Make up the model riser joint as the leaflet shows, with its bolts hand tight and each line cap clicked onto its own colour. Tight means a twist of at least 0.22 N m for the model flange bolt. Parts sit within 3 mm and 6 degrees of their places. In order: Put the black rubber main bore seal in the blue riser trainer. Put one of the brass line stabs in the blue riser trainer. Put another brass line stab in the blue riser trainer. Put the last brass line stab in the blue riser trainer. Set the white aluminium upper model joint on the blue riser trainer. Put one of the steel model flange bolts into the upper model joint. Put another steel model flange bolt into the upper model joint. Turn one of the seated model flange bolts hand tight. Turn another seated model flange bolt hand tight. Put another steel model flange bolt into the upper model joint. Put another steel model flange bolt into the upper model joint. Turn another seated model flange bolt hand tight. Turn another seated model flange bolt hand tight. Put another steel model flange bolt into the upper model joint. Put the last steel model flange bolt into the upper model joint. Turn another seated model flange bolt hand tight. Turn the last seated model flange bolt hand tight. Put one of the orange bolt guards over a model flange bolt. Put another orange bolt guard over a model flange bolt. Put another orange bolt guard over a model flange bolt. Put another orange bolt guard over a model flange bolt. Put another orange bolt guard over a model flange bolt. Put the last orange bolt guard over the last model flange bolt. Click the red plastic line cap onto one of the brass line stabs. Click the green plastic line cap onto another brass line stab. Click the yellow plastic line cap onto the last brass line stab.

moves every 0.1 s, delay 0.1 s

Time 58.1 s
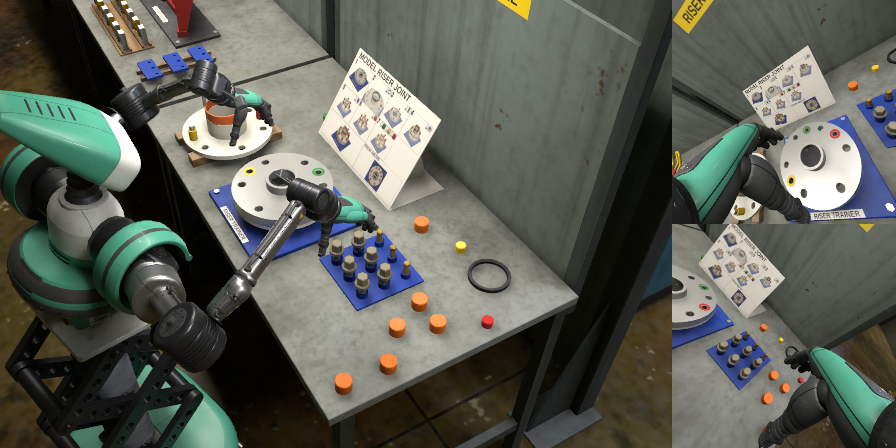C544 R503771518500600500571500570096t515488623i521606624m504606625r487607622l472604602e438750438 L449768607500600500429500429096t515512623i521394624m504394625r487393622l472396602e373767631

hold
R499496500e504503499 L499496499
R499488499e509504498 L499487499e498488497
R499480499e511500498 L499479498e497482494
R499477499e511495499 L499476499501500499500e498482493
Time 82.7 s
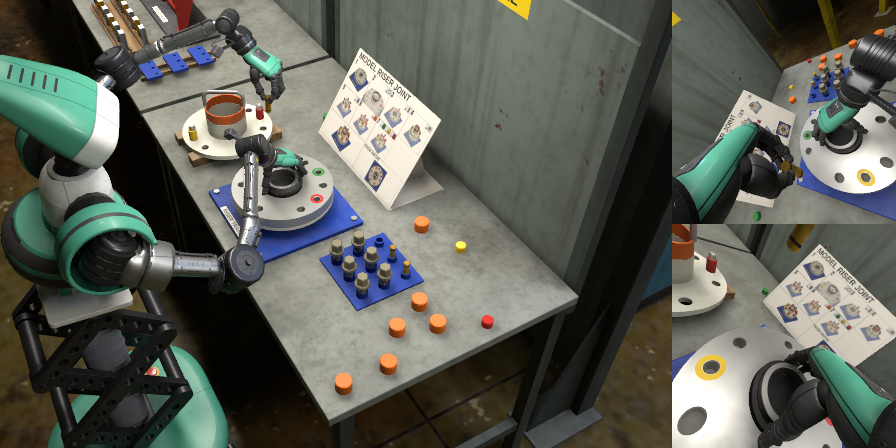C544 R463824624498600503566499575096t515487623i521605624m504607624r488603622l472602604e445802523 L455777656500600500407500536006t515465624i523443625m505444625r490457556l478458551e356760666

Lt500482493m501510495
R500500500500500500500
R500499499
R500500499 Lm499509495
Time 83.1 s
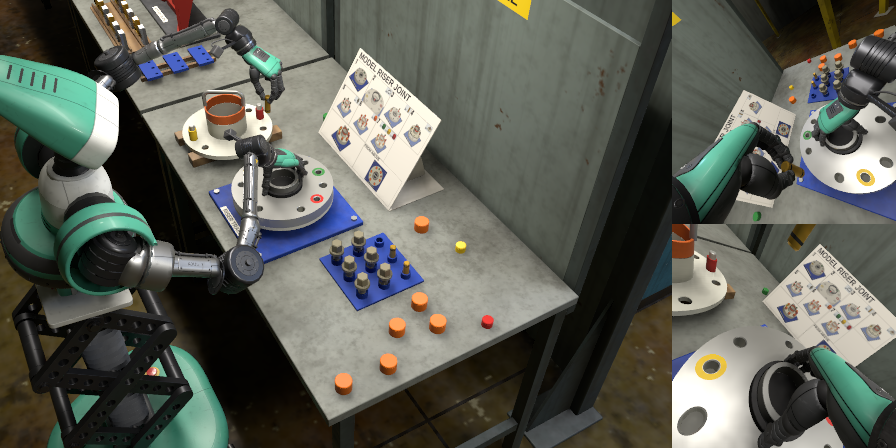C544 R463824624498600503566498575096t515487623i521605624m504606624r488603622l472602604e445802523 L455777656500600500407500536007t515465624i523443625m507443625r490457556l478458551e356760666

hold
hold
hold
R500499499500500501500t497517504i498490503
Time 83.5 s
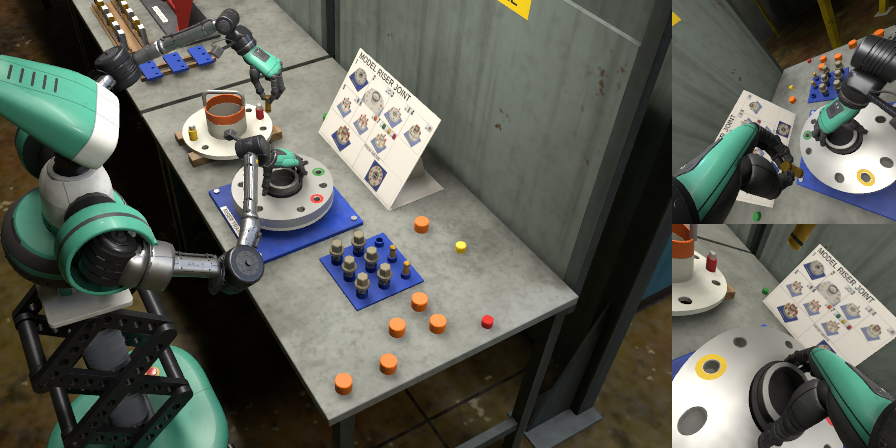C544 R463824624498600503566498575096t515487623i521605624m504606624r488603622l472602604e445802523 L455777656500600500407500536007t514465624i523443625m506443625r490457556l478458551e356760666

Rt499507502i499496501m500499500r501498501
Rt500499500i500500499m500501500r500501500
R500498499t500499499i500501499m500501499r500501500l500501499
R500493499t500498499i500502499m500502499r500502500l500502499
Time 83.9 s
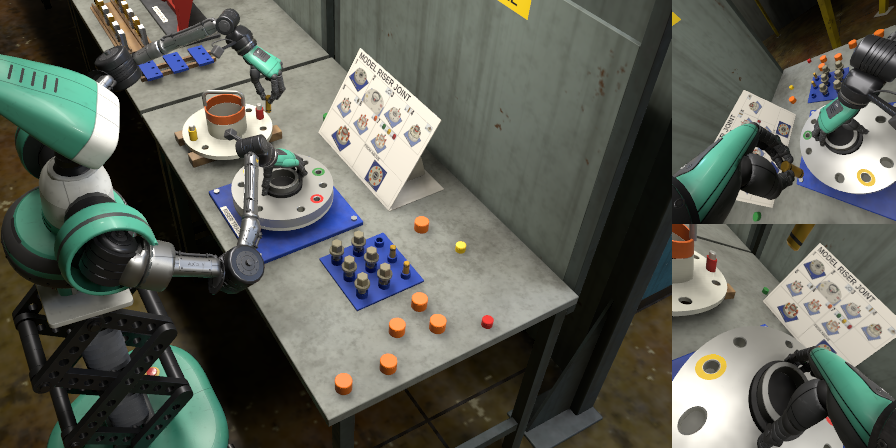C544 R463824624498600503566499575096t516486622i521606623m504608624r488604622l472602604e445802523 L455777656500600500407500536006t514465624i523443625m506443625r490457556l478458551e356760666

R501488499t500498498i500502499m500503498r500502500
R504480498t500494496i500504497m500505497r500506498l500506496
R509474494t499494496i500506496m500506497r500508495l500510493
R523475484500499499500r500508495
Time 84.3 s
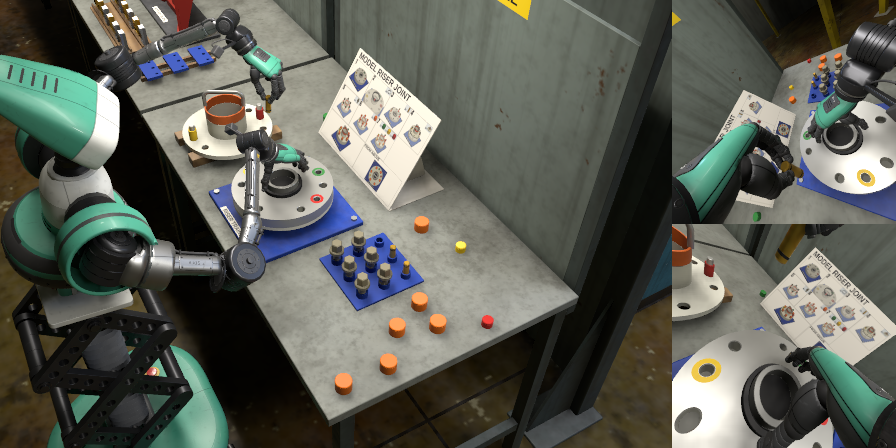C544 R464818623498600504566499575096t516482619i521609621m504612621r488609621l472604602e446800523 L455777656500600500407500536006t514465624i523443625m506443625r490457556l478458551e356760666

R536482474i500504499r500506497l499508494
R537489473500499500500i500502500l500503497
R531495478500499500500l500503498
R520500487
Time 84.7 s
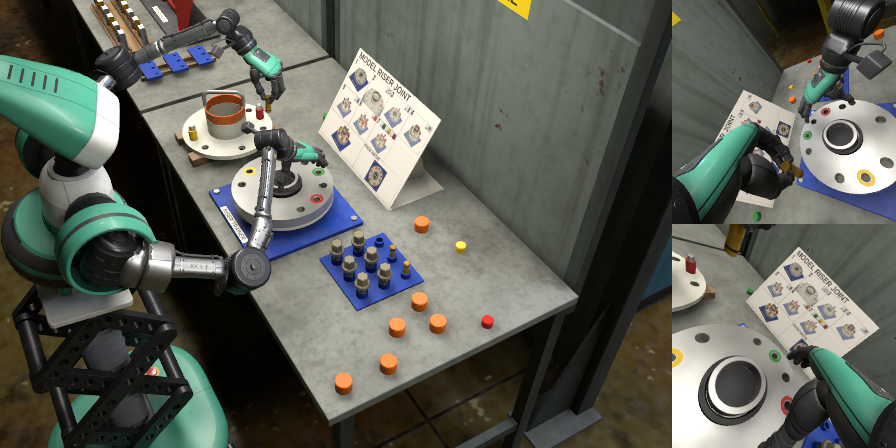C544 R478811614498600504565498576096t515479618i522615619m504615620r488616617l472610598e450797517 L455777656500600500407500536006t514465624i523443625m506443625r490457556l478458551e356760666

R510503493
R503503497
hold
hold
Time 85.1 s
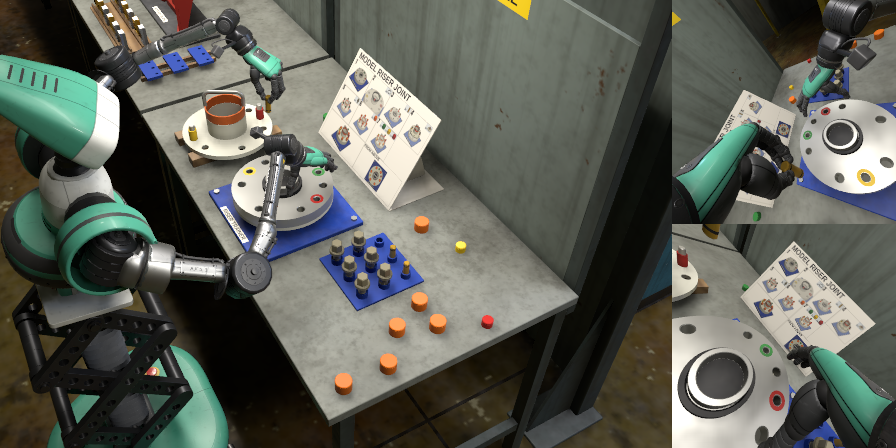C544 R482812611498600504565498576096t515479618i522615619m504615620r488616617l472612596e451797514 L455777656500600500407500536006t514465624i523443625m506443625r490457556l478458551e356760666

hold
Rt500501501i500499501m501500501r500498500
Rt500503503i501496503m501498502r500477503l500492505
Rt500507504i502493504m502494504r500443492l502463510
Rt501509505i502492504m502492505r502430462l506434491
Rt501506503r503453451l507438460
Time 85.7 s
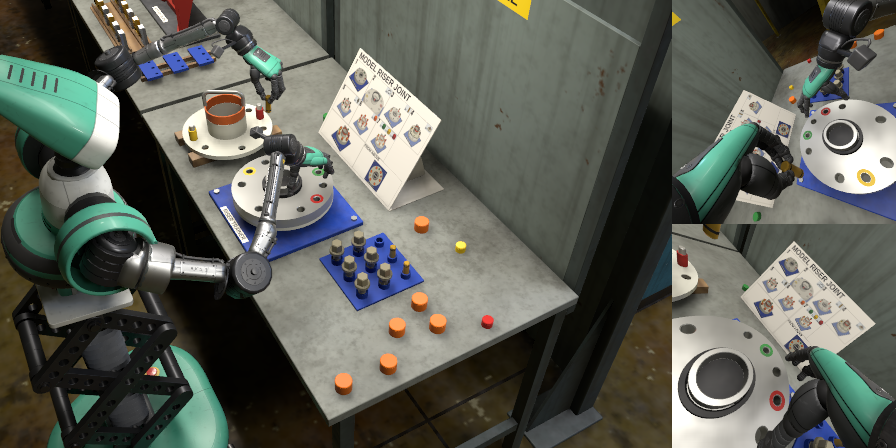C544 R482812611499600504565498576096t515483621i523610623m505611623r487573616l474587608e451797514 L455777656500600500407500536006t514465624i523443625m506443625r490457556l478458551e356760666

Rr502482464l503468456
hold
Rr500499496l500500491
R500498500t500503501i500497501m500497500r500500495l501500496
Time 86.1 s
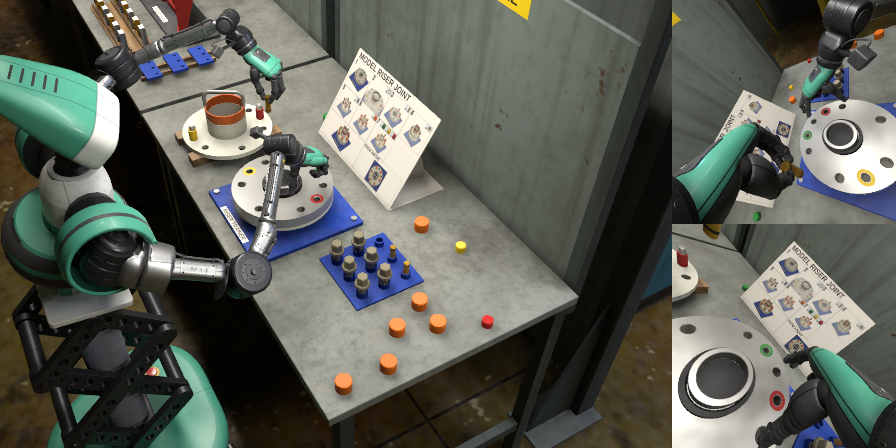C544 R482812611499600504565498576096t516488623i524606624m506607626r490540571l478539563e451797514 L455777656500600500407500536006t514465624i523443625m506443625r490457556l478458551e356760666

R500487500t499508501i500492501m500491499
R501474499t499512501i500489501m500488500r500500497
R503458498t500512500i500488500m500488500
R506446496t500511500i500489500m500488500e509471508
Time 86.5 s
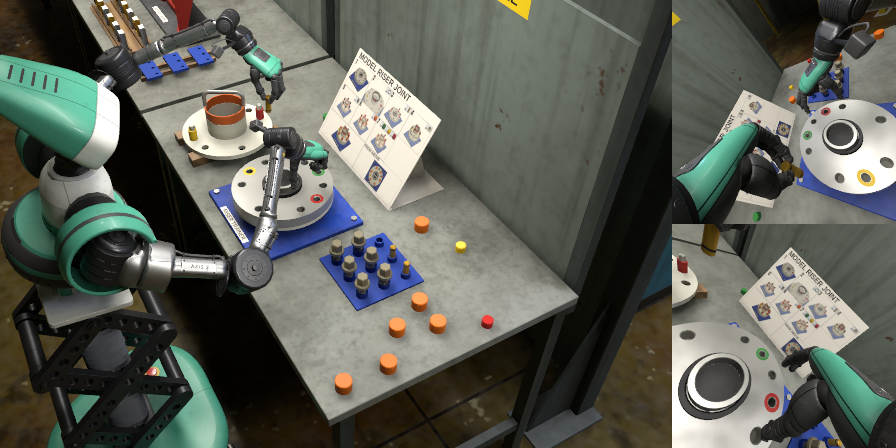C544 R482805611499600504565498576084t515498624i524596626m506597625r490540567l479539560e451795515 L455777656500600500407500536006t514465624i523443625m506443625r490457556l478458551e356760666

R510441493t500512500i500489500m500488500
R514443489500499499500t500514500i500488500m500488500
R521448484t500513500i500488500m500488500
R529453480499499499500t500511500i500488500m500488500
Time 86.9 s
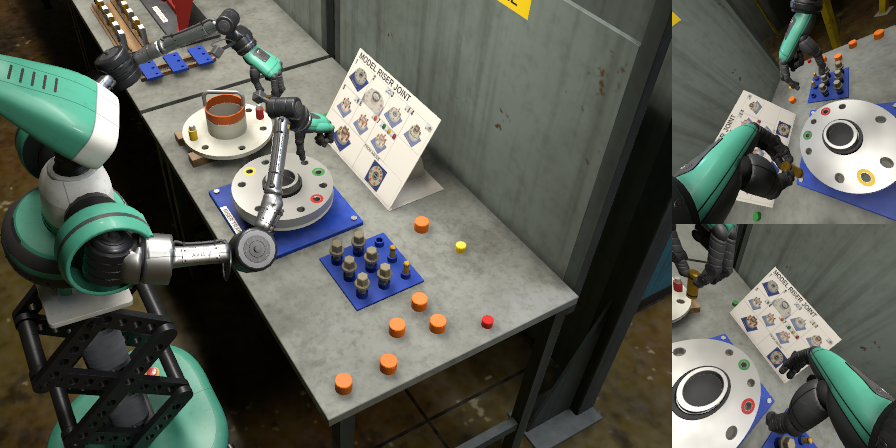C544 R487781607499600504564497577053t515513624i524581625m506581625r490540566l479539560e455782519 L455777656500600500407500536006t514465624i523443625m506443625r490457556l478458551e356760666

R537462475t500499500i500499500m500499500
R542473471500498499500t500505499i500497499m500497499r500500499l500500499
R546485467t500499500i500497500m500497500l500499500
R548496466500499498500t500504500i500495500l500499500
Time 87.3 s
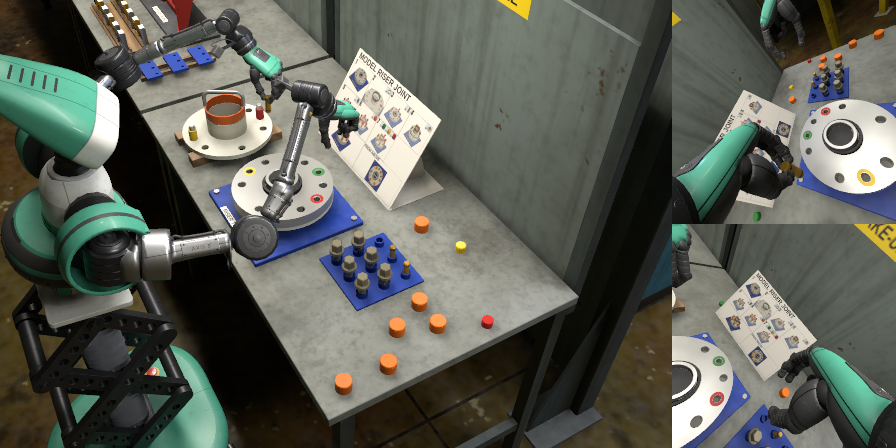C544 R503766596500600504562497578040t515519624i524574625m506575625r490540566l479539559e457770517 L455777656500600500407500536006t514465624i523443625m506443625r490457556l478458551e356760666

R548508466500498498500t500503500m500497500l500500501
R546518468t501508499i500497499m500497499l500501499
R540531472500499499500t500501500i500499500m500499500l500501500
R534541476500499499500t500502500i500498500m500498500
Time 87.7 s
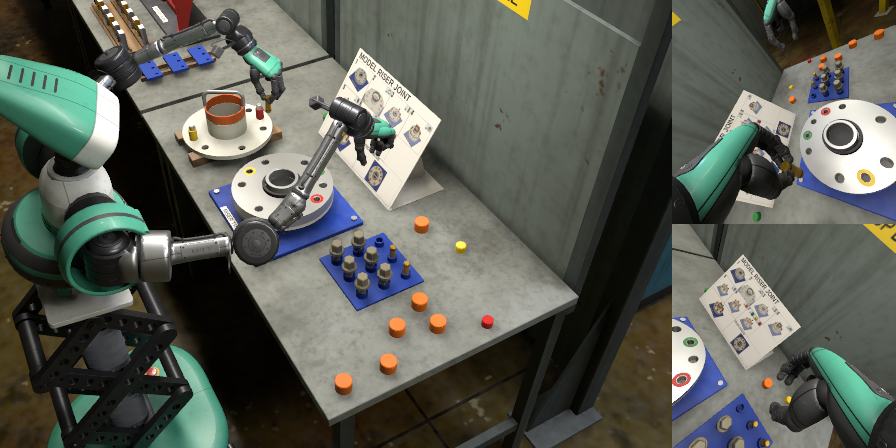C544 R523771583502600504560496580030t515524624i524569625m506570625r490540566l479539559e458768512 L455777656500600500407500536006t514465624i523443625m506443625r490457556l478458551e356760666

R527549481t500507499i500496500m500496499r500501498l500500498
R521553485500499499500t500499500i500501500m500501500r500500501l501500500
R515557489r500500501
R511558491500500499500m500503501l500500501e496526487
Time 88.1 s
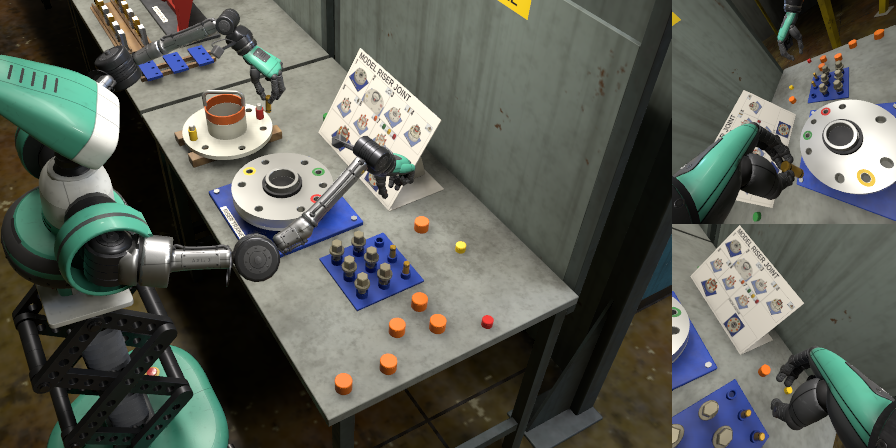C544 R534792575502600504559496581027t515526624i524568625m506569625r490540565l479539559e458776508 L455777656500600500407500536006t514465624i523443625m506443625r490457556l478458551e356760666

R508559494e495525489
R505558496e494524493
R502550497e493521497
R501539498e494516498
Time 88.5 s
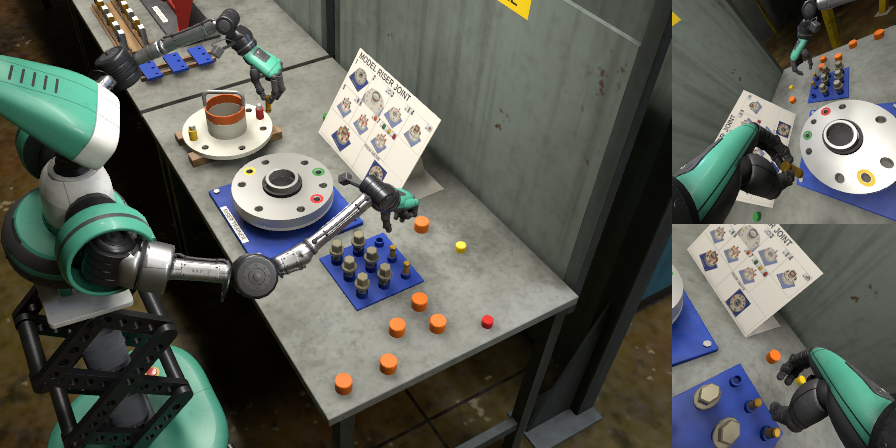C544 R537817573503600504559496580032t515523624i524570625m506571625r490540566l478539559e457786504 L455777656500600500407500536006t514465624i523443625m506443625r490457556l478458551e356761666

R500525500
R499516500
R500506500
hold
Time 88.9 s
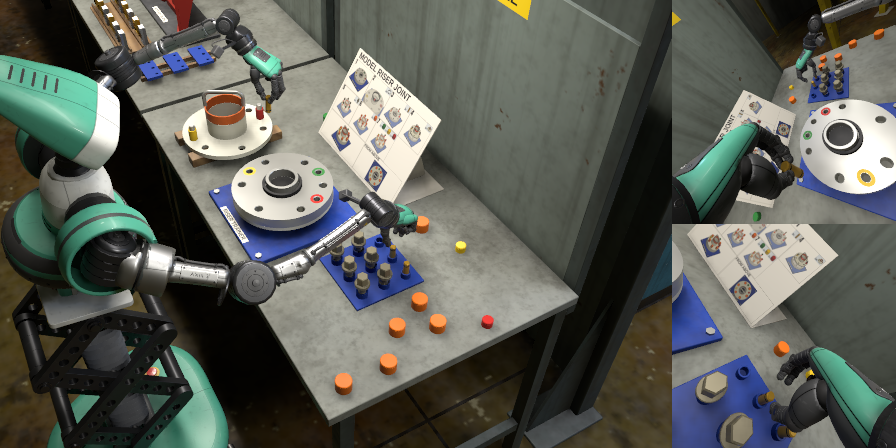C544 R538827572503600504559495580033t515523624i524570625m506571625r490540566l478539559e455791504 L455777656500600500407500536006t514465624i523443625m506443625r490457556l478458551e356760666

hold
hold
hold
R500506500500499499500
R500514500
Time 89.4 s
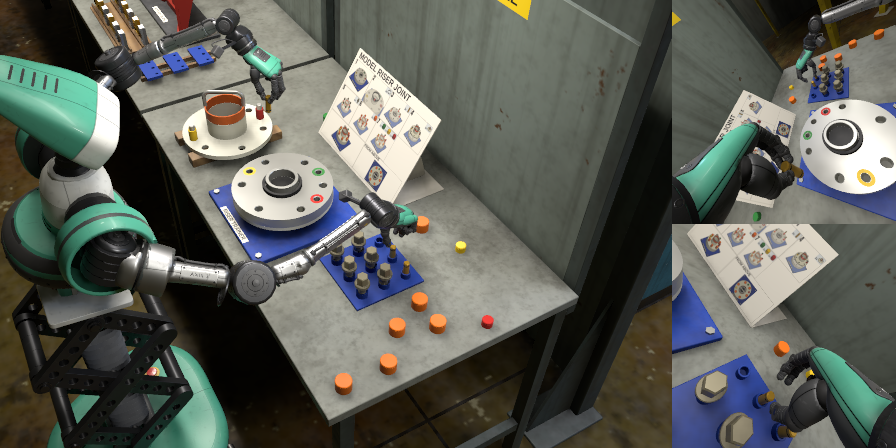C544 R538827572503600504559495580033t515523624i524570625m506571625r490540566l478539559e455791504 L455777656500600500407500536006t514465624i523443625m506443625r490457556l478458551e356760666

R499518500501500500500
R499517500
R500513500
R500509500
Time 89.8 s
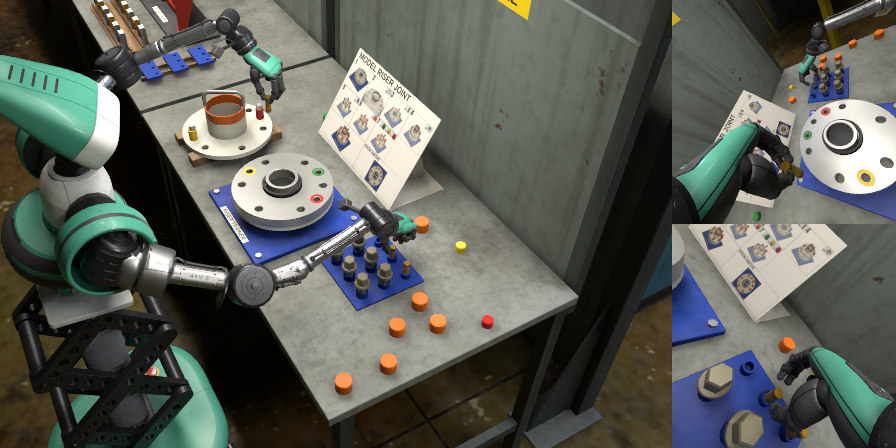C544 R538834573503600505559494581033t515523624i524570625m506571625r490540566l478539559e454794504 L455777656500600500407500536006t514465624i523443625m506443625r490457556l478458551e356760666

Lt502482493i499509496m500510495
hold
hold
R499500500t500504500i500496500m500495500
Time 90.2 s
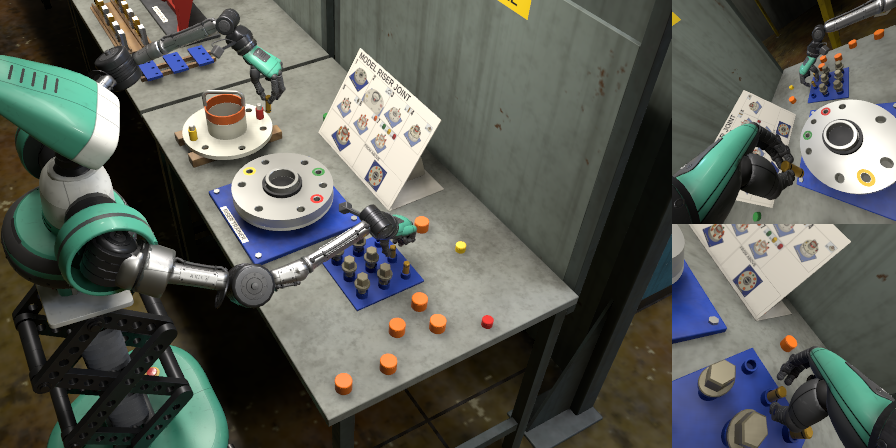C544 R538835573503600505559494581033t515523624i524570625m506571625r490540566l478539559e454794505 L455777656500600500407500536006t515465624i524443625m506443625r490457556l478458551e356760666

R499501500
R500501500i500496500m500495500
Rt500503500i500496500m500495500
R500500500t500503500i500496500m500495500
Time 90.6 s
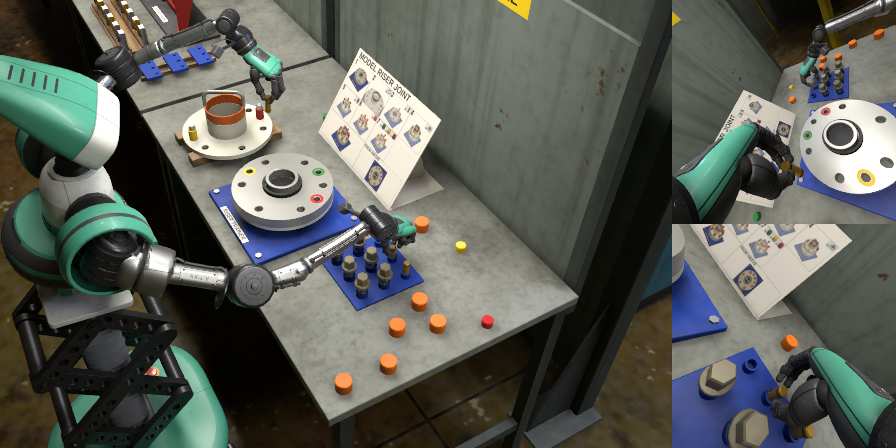C544 R538836573503600505559494581024t515527624i524566625m506565625r490540566l478539559e453794505 L455777656500600500407500536006t515465624i524443625m506443625r490457556l478458551e356760666

Ri500496500m500495500
Rt500503500i500495500m500495500
Rt500503500i500496500m500495500
Rt500503500i500495500m500495500
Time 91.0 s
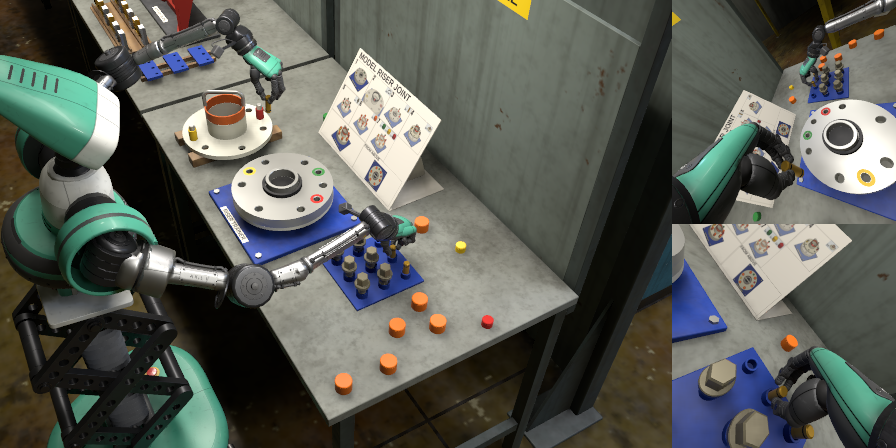C544 R538836573503600505559494581015t515530624i524560625m506559625r490540566l478539559e453794505 L455777656500600500407500536006t515465624i524443625m506443625r490457556l478458551e356760666

R500498500t500503500i500495500m500495500
Rt499499500i500495500m500500499
R500498500i500495500
R499498500t500504499i500499499m500497498
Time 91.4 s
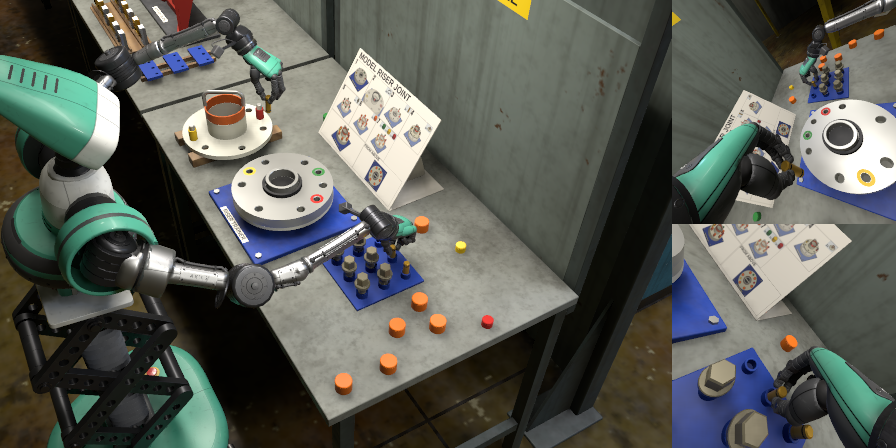C544 R538836573503600505559494581011t515530624i524555626m506556625r490540566l478539559e453794505 L455777656500600500407500536006t515465624i524443625m506443625r490457556l478458551e356760666

R499497499t501512497i499497498m500493498r500500498l501500499
R500493499t502515496i499497498m500492498r500500497l501500497
R500485500
R496473503t501512497i499496499r500500497l501500497
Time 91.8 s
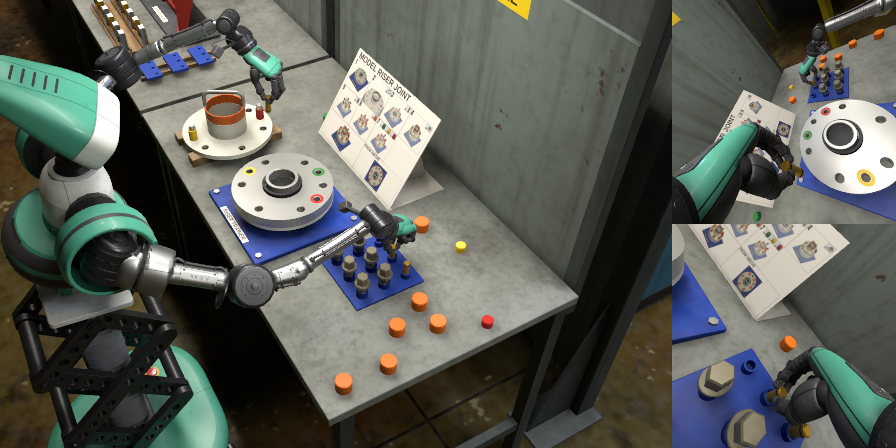C544 R538834573503600505559494581008t516532624i524555625m507556626r490540564l479539557e454794504 L455777656500600500407500536006t515465624i524443625m506443625r490457556l478458551e356760666

R490463507500499500500r500500497
R478461516t500512496i499495498m499492496l500500498
R465466525500498500500t500514496i498494498m499491496r500500497l500500498
R455475531t500516495i498494497m499490495l500500498
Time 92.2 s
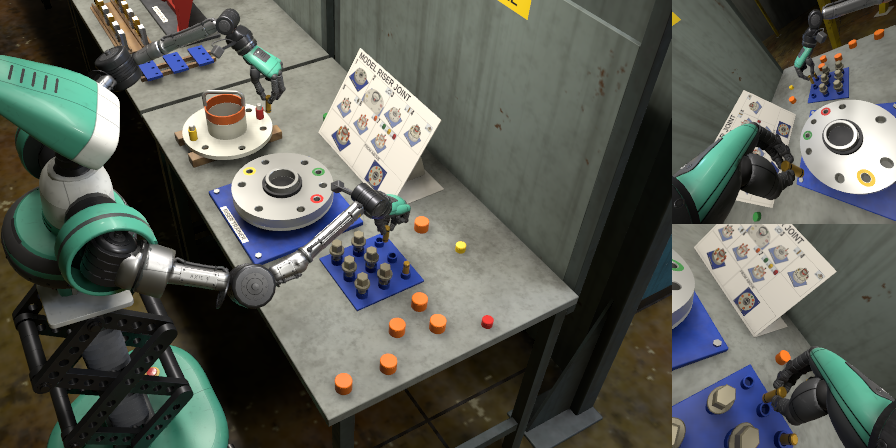C544 R531820577504600505558494581008t516532624i524554625m507556626r490540561l479540555e455792503 L455777656500600500407500536006t515465624i524443625m506443625r490457556l478458551e356760666

R452481535500498501500r500501497l500501498
R451487536500497501500m499490495l500501498
R450489536500497500500e497503509
R450491535500497500500i499494498r500501499l500501499
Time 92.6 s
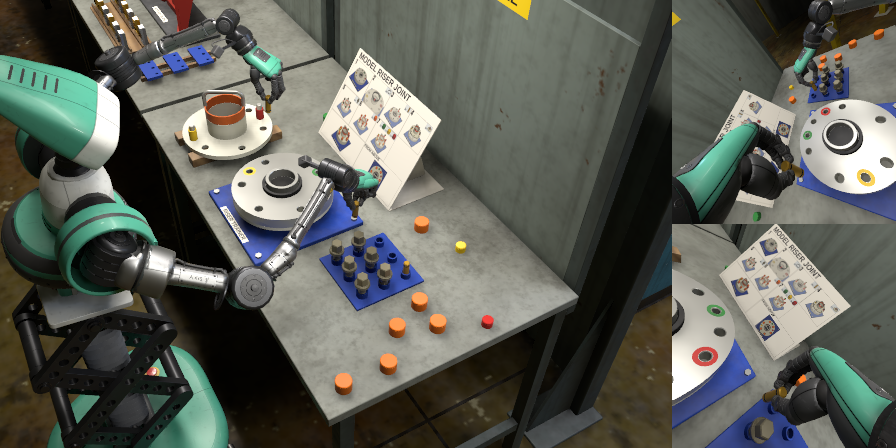C544 R511813592504600504555494583007t516532624i523554625m507555626r490541558l478540552e453795504 L455777656500600500407500536006t515465624i524443625m506443625r490457556l478458551e356760666

R451492534
R458496529500498501500
R467498524500498501500m499489495r499501499l500501499
R479501516
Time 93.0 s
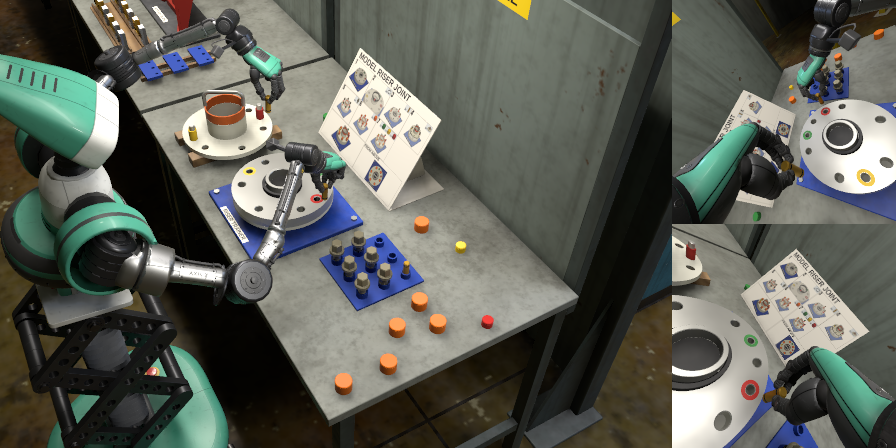C544 R492810605503600504552494585007t516533624i523554625m506555626r490541557l478541551e451797509 L455777656500600500407500536006t515465624i524443625m506443625r490457556l478458551e356760666

R488503508
R494503503
hold
hold
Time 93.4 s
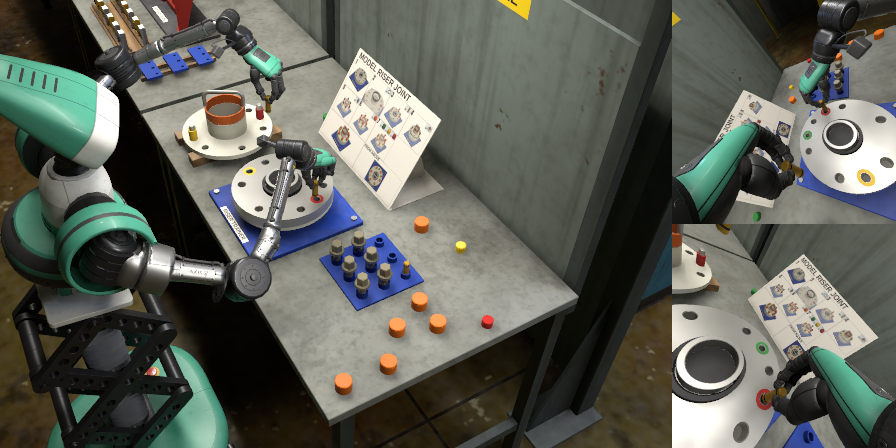C544 R487812609503600504552495585007t516533624i523554625m506555626r490542556l478542551e450798512 L455777656500600500407500536006t515465624i524443625m506443625r490457556l478458551e356760666

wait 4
R501501500
R502503500
R503505500
R503505500t499516495i499496499m499489494r500501500
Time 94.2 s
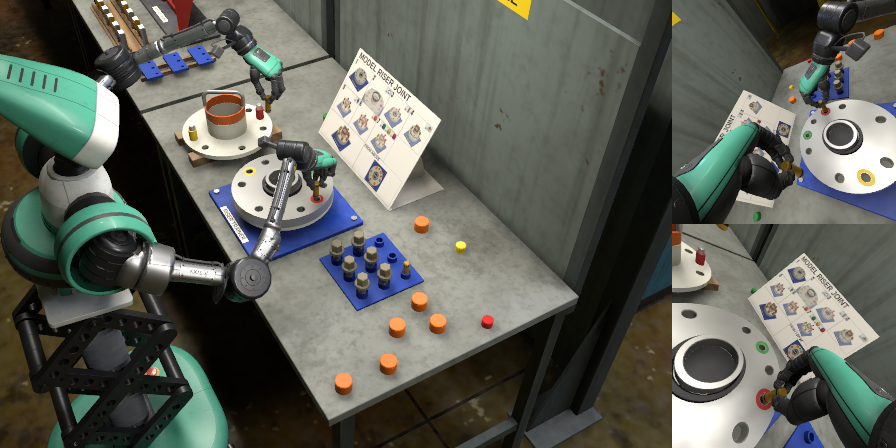C544 R488813609503600504552495585007t516533624i523554625m506555626r490542556l478542551e450798512 L455777656500600500407500536006t515465624i524443625m506443625r490457556l478458551e356760666

R502504501
R500504500
R500505500
R500505500
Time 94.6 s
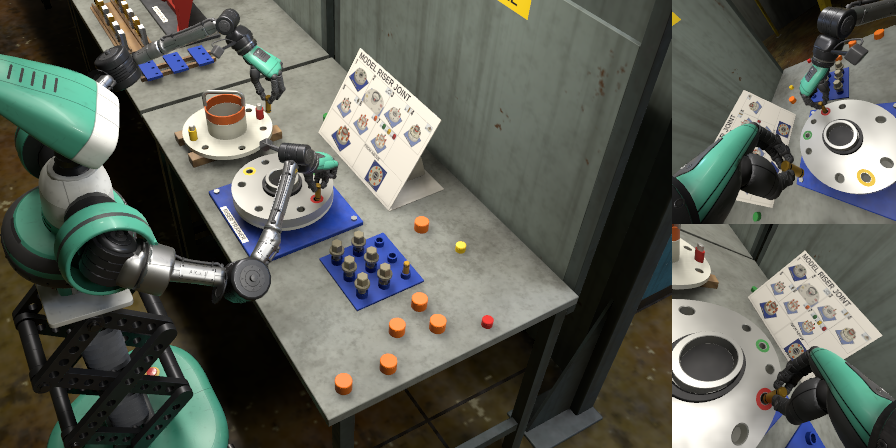C544 R489815609503600504552495585007t516533624i523554625m505555625r490543556l478542551e450799512 L455777656500600500407500536006t515465624i524443625m506443625r490457556l478458551e356760666

R500505500
R500505500
R500505500t498515495i499495498m501488494
R499505500
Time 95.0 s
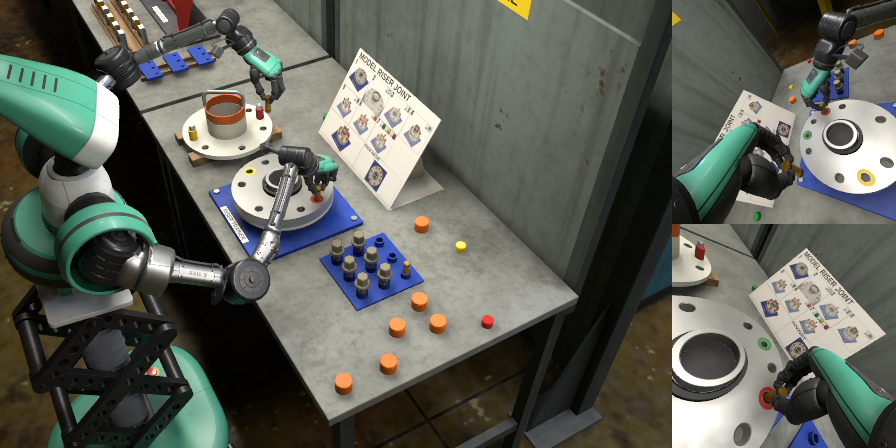C544 R489817609503600504552495585007t516533624i523554625m505555626r490543556l478542551e449800512 L455777656500600500407500536006t515465624i524443625m506443625r490457556l478458551e356760666

R499505499
R499505500
R500505500
R499504500
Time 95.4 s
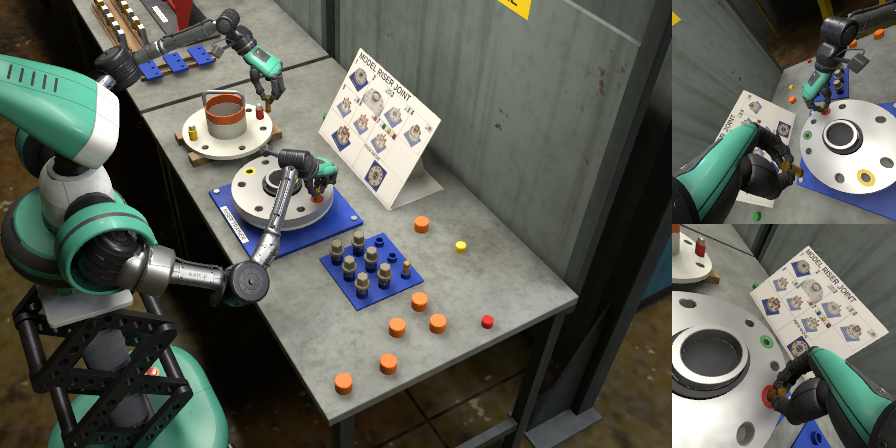C544 R488819609503600504552495585007t516532624i524554625m507555626r490543556l478542551e449801511 L455777656500600500407500536006t515465624i524443625m506443625r490457556l478458551e356760666

R499504500t497516495i499497499m498488493
R499505500
R500505500
R500505500
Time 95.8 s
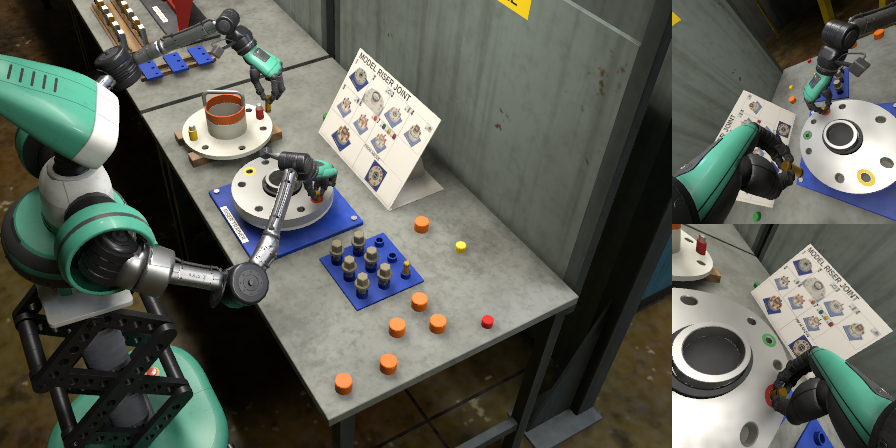C544 R488822609503600504552495585007t515533624i523554625m506555625r490543556l478542551e449802511 L455777656500600500407500536006t515465624i524443625m506443625r490457556l478458551e356760666

hold
hold
hold
Rt499510497i500498499m500493496 L496503496500498500500
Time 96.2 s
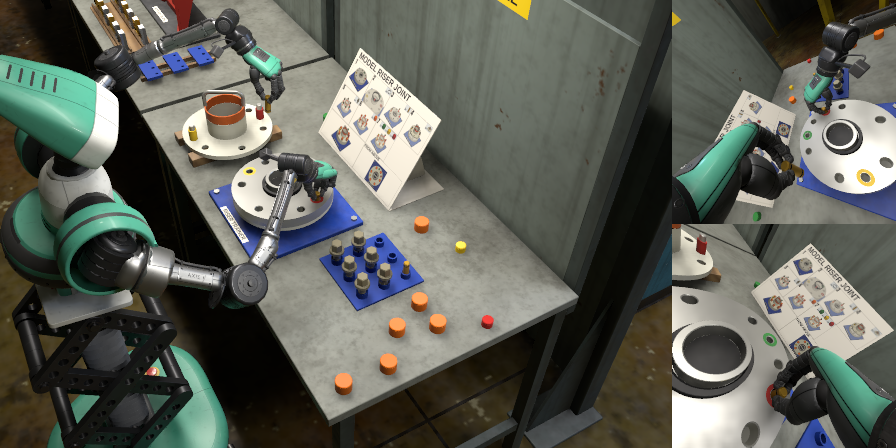C544 R488822609503600505552495585007t515533624i523554625m505555625r490543556l478542551e448802511 L455777656500600500407500536006t515465624i524443625m506443625r490457556l478458551e356760666

Rt500502500i500499500m500499500 L491506491500496499500
R501501499t500499500i500501500m500501500 L487513486500495499500
R501500499t500499500i500502500m500501500 L485519483499494499500
R500495500t500498500i500503500m500502500 L485522483499493499500
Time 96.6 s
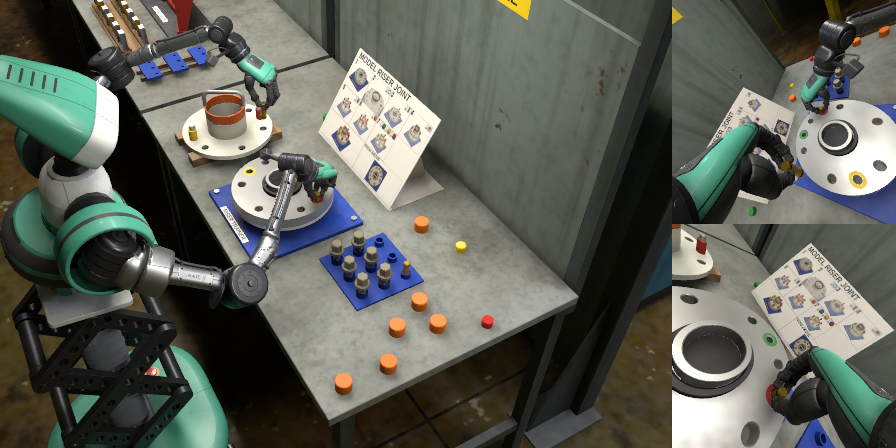C544 R488822609503600504552495585010t516531625i524555625m505556626r490543556l478542551e448802511 L451781652501600501405501531006t515465624i524443625m506443625r490457556l478458551e351762667

R502490498t500498500i500503500m500503500 L485523483499493499500
R510486491t500493500i500510500m500510500r500499502l500499502 L485523483499493499500
R521486481500501500500t499491500i500513500m500513500r500497504l500499503 L485524484499493499500
R532492471500503500500t499494500r500498506l501498506 L487525485499494499500
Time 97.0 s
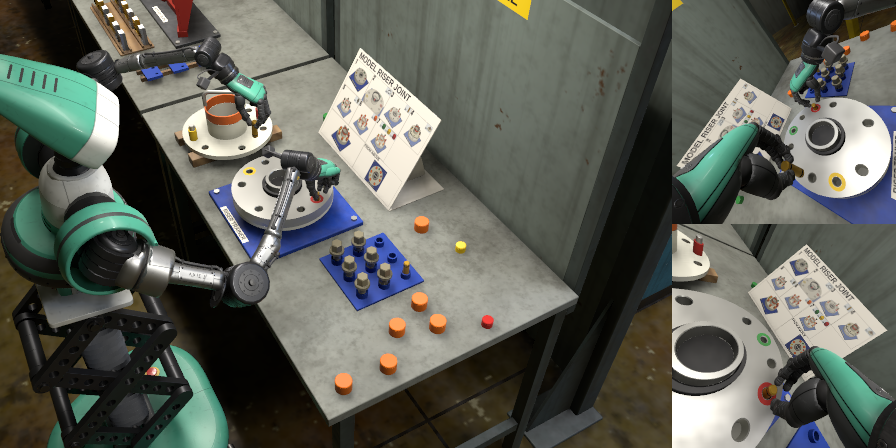C544 R491818607503600504552495585022t516526625i524562625m505563625r490542557l478542552e449801510 L445791645503600500402503520006t515465624i524443625m506443625r490457556l478458551e342765669

R540499464500504500500t500499500m501505500r500499503l501499503 L489527486500495499500
R543505462500504500500r500500502l501498503 L490528488500496499500t502485495i498508498
R543506462500504500500r500500502l501499503 L492528491500497499500t501488496i498506498m500508496r500499499
R542507462500504500500 L494525494499498499500
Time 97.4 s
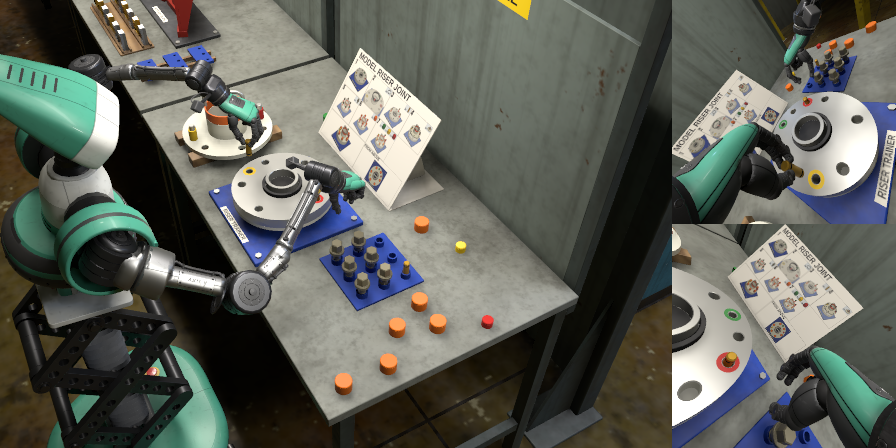C544 R508818592503600504557495582032t515523625i524570625m506570625r490540562l479539556e451799503 L440803639505600500401505513007t516465624i524442625m506443625r490457556l478458551e335768669

R542507462499503500500r500500502l500500502 L497521496499498500500
R542507462499503500500r500500502l500500502 L498514499500499500500
R543507462500504500500r500500502l500500501 L499507499
R542509462500504500500 L500503500
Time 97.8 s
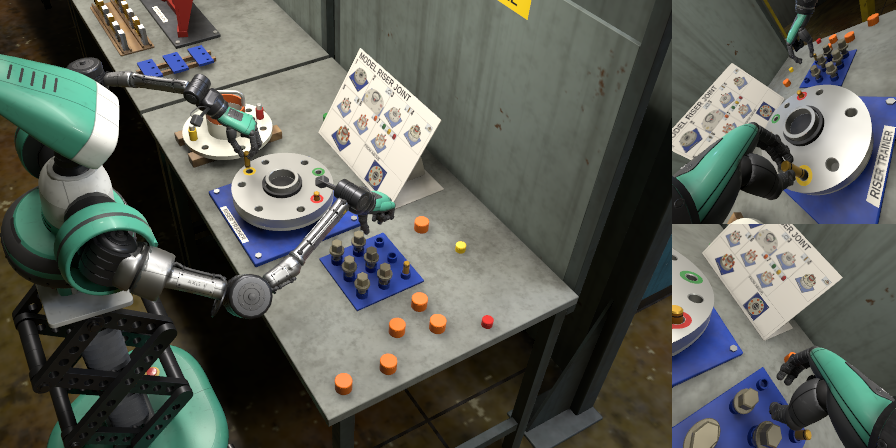C544 R526821576503600504561495579032t515523625i524570625m506570625r490540565l479539559e453796498 L439811638505600499401505511007t516465624i523442625m506443625r490457556l478458551e332771669

R541509463500504499500
R534510468500503499500
R527510476500502499500
R517509485499502499500
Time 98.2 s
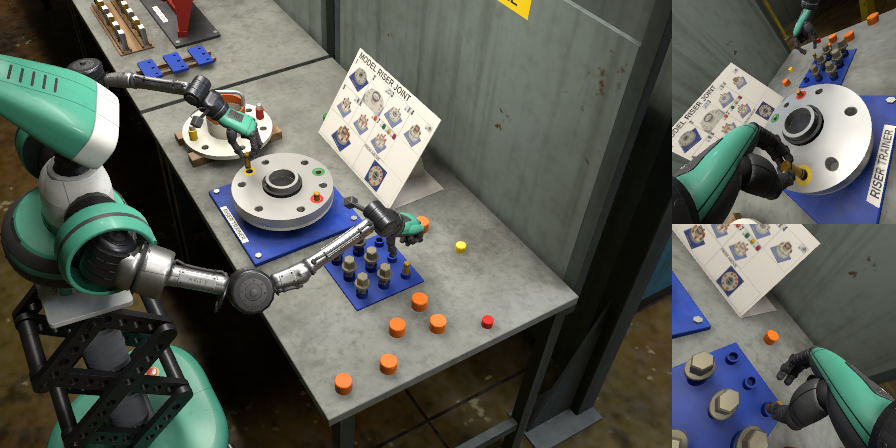C544 R542825561503600504565495576032t515523625i524570625m506570625r490540566l479539560e455791499 L439811638505600499401505511007t516465624i523442625m506443625r490457556l478458551e332771669

R509506492
R503503497
hold
R499500500500500500500
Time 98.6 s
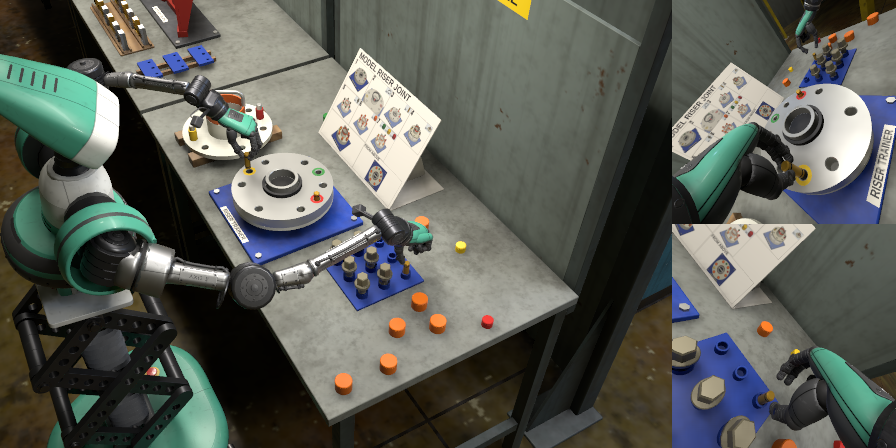C544 R546827558504600504566495575032t515523625i524570625m506570625r490540566l479539560e455789500 L439811638505600499401505511007t516465624i523442625m506443625r490457556l478458551e332771669

hold
R500500500
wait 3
R500500500 L500501500
R500502500 L500503500
R500503500 L501504501
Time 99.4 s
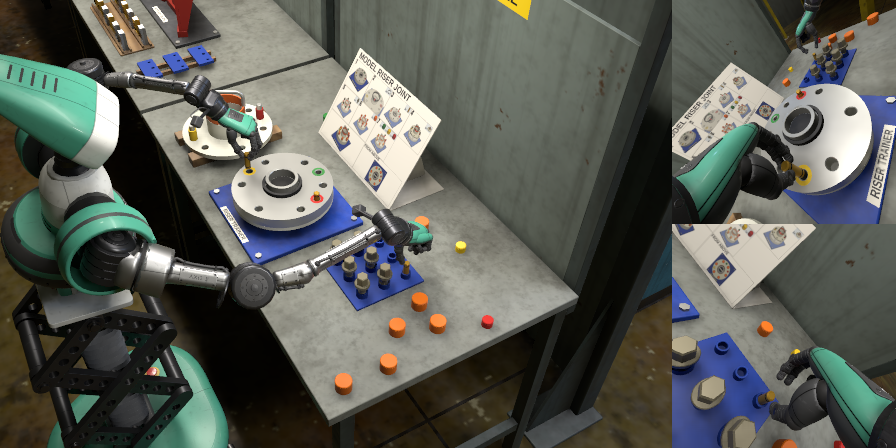C544 R546827558504600504566495575032t515523625i524570625m506570625r490540566l479539560e455789501 L439811638505600499401505511007t516465624i523442625m506443625r490457556l478458551e332771669

R499505500 L501505501
R499505500 L501505501t499488496
R499505500 L500505500e501499500
R500505500 L500505500e501499500
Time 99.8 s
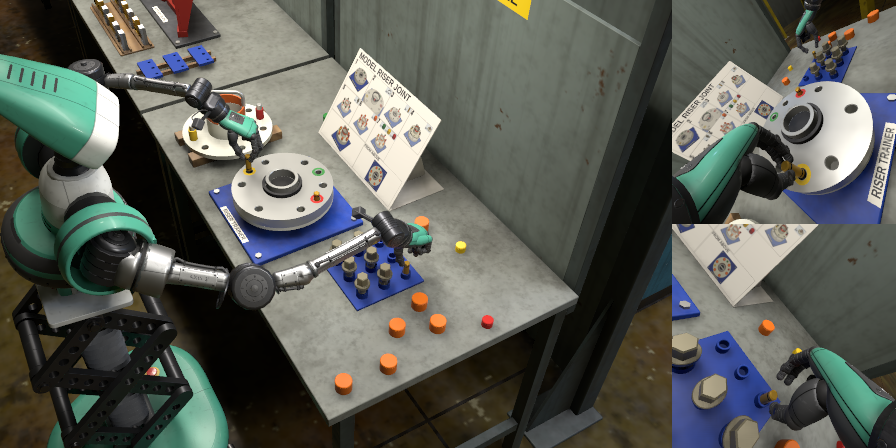C544 R546829558504600504566495575032t515523625i524570625m506570625r490540566l479539560e455790501 L440813639505600499401505511007t515465624i523442625m506443625r490457556l478458551e333772669

R500506500 L500504500e500499500
R500505500 L500505501
R499506500 L500505500
R499505500 L499505500
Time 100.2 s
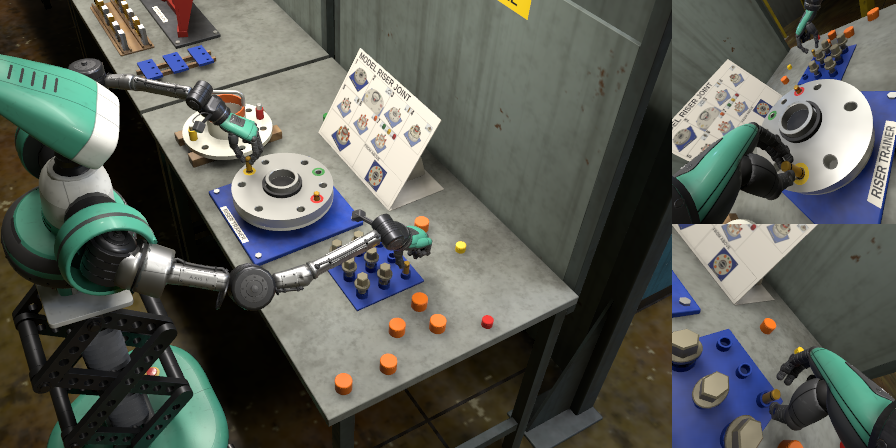C544 R546832558504600504566495575032t515523625i524570625m506570625r490540566l479539560e455791501 L440816639505600499401505511007t515465624i523442625m506443625r490457556l478458551e333771669

R500505500 L499504500
R500504499 L499505500
R500504499 L500506499
R500502500 L500505499
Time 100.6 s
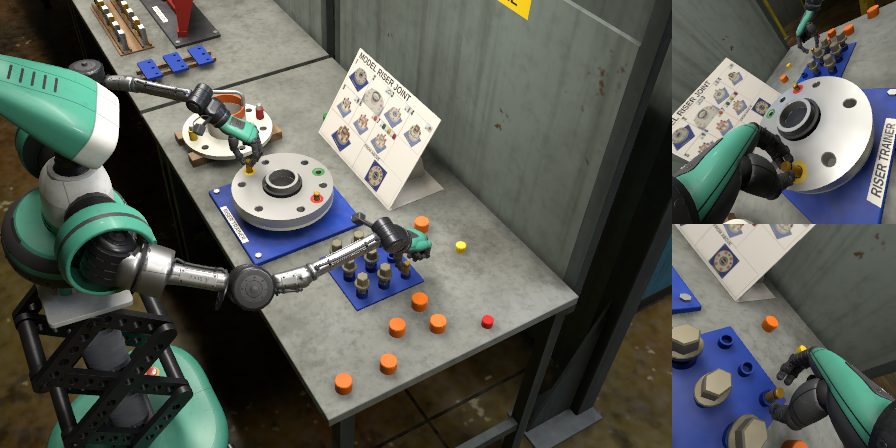C544 R546834558503600504566495575032t515523625i524570625m506570625r490540566l479539560e455792501 L440818639505600499401505511007t515465624i523442625m506443625r490457556l478458551e332772669

R500502500 L500505499
R500502500 L499505500
L499505500
L500505500
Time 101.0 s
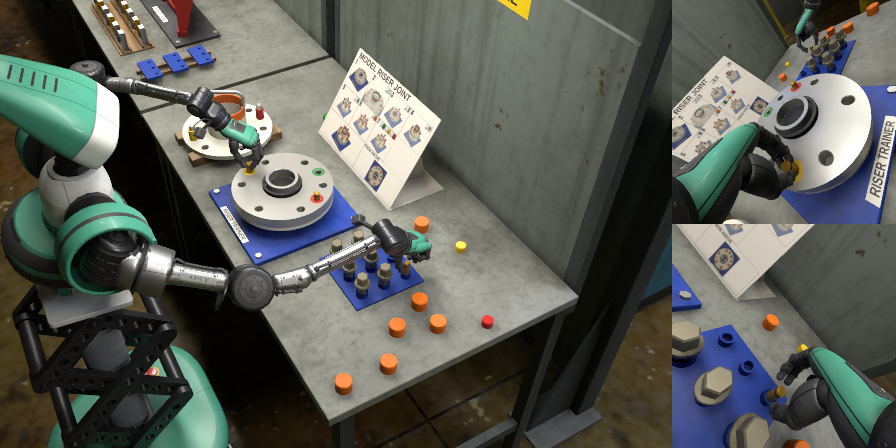C544 R546835558504600504566495575032t515523625i524570625m506570625r490540566l479539560e454792501 L440821639505600499401505511007t515465624i523442625m506443625r490457556l478458551e332773669

L500505499
L499504499
hold
Lt499485495
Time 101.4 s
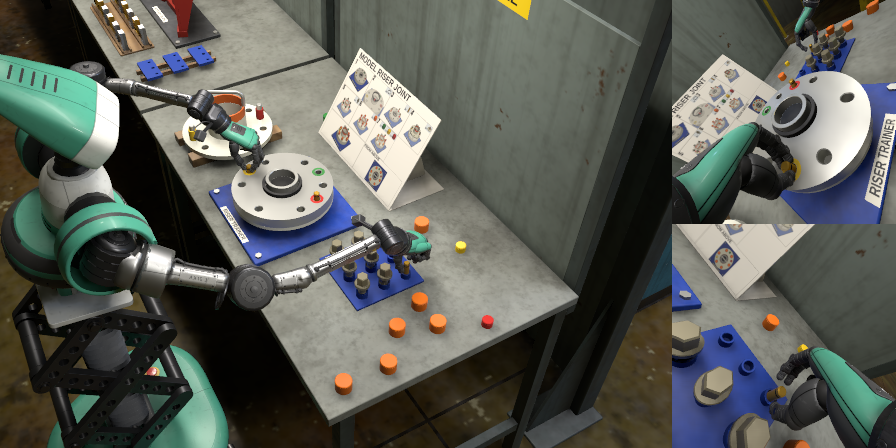C544 R546835558504600504566495575032t515523625i524570625m506570625r490540566l479539560e454792502 L440822639505600500401505511007t515465624i523443625m506443625r490457556l478458551e332773669

Lt500483495i499508498m500509496
Lt500481493i499508497m499510495
Rt500506500i500496500m500495500 Lt500489496i499505498m500506497
R500500500 Lt500498499i499501499m500501499
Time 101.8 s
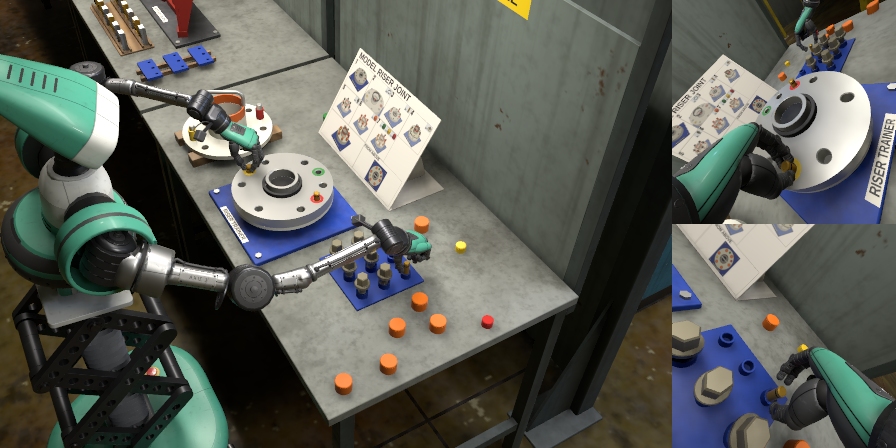C544 R546835558504600504566495575032t515523625i524570625m506570625r490540566l479539560e454792502 L440822639506600500401506511007t515465624i524443625m506443625r490457556l478458551e332773669

R500501500t500506500i500496500m500495500 L500501500t500501500i499499500m500499500
Rt500505500i500496500m500494500 L500500500t500502500i500498500m500499500
R499501500t500505500i500496500m500495500 L500499500t500502500i500498500m500498500
R499501500t500505500i500495500m500494500 L500498500t500502500i500498500m500497500
